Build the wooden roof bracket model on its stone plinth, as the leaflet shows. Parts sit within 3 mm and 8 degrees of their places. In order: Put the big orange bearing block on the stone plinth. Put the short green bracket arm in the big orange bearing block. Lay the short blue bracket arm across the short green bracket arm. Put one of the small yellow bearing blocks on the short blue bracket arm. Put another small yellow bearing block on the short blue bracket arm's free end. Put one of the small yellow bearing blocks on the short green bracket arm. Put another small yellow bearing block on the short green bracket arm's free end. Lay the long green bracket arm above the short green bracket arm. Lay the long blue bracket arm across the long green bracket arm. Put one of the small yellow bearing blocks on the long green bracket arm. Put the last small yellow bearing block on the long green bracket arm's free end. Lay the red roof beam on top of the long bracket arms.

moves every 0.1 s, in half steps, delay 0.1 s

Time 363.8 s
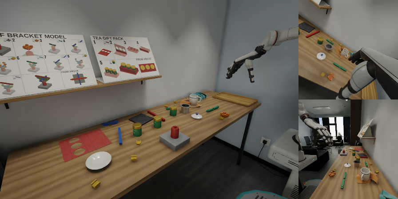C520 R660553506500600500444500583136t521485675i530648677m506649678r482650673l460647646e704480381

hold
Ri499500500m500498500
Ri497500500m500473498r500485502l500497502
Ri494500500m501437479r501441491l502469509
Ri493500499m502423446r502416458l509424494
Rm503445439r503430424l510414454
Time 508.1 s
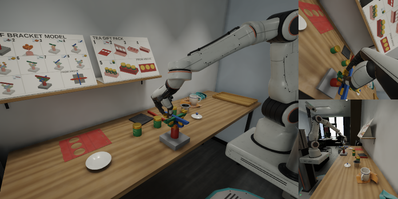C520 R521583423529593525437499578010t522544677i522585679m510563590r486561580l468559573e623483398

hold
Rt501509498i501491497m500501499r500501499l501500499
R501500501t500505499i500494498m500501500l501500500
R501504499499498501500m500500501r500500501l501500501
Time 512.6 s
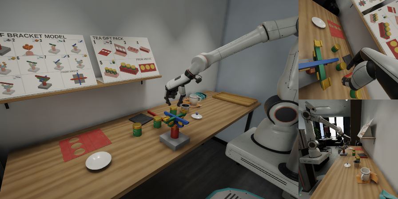C520 R537584465504598519402500518018t522539677i522595678m509561605r486557593l469556584e650478403

R483526539494478503500
R481528540494478503500
R478534550493476502500
R472538559493472502500
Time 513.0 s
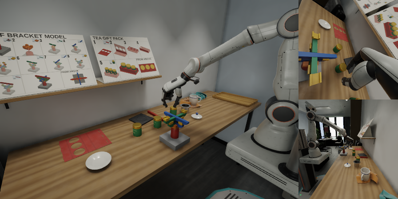C520 R533591474500599515400500501018t522539677i522595678m509561605r486557593l469556584e638480412

R467542568492468500500
R464546573492466500500
R464548576492468500500
R466548578492468500500
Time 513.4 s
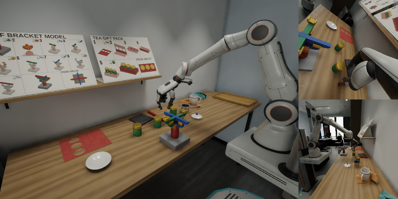C520 R524601489498600508403500475018t522539677i522595678m509561605r486557593l469556584e621489432

R466546578493470499500
R467544576493472499500
R470540570493474499500
R477536563496476499500
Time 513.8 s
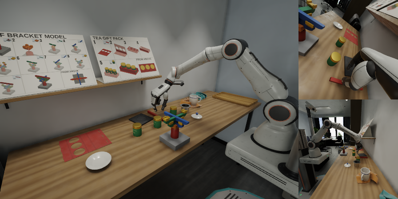C520 R516611506499600502411500453018t522539677i522595678m509561605r486557593l469556584e607508452

R479532557497480500500
R482530549497482500500
R486532539499486499500
R492526526500492500500
